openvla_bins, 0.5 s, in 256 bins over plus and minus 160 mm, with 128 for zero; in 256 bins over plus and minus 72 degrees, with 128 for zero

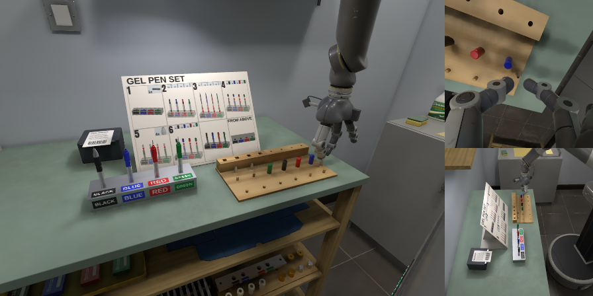R 327 9 711, 1 88 48, 78 -30 55, 14, tips 0 -20 175, 30 125 157, 0 18 178, -30 125 157. Camera 389, 3 -89 -46

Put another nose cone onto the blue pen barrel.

128 145 137 128 128 128 24 128 128 128 128 128 128 128 128 128 128 128 128
